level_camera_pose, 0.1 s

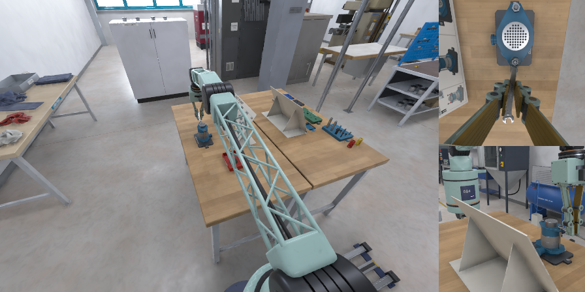R -156 707 1141, -4 99 13, -98 -1 -21, 12. Camera 858, 0 66 75, 100 0 0
R461677535496599513402499479012

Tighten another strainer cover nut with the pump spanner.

R464677536500599513400500495000
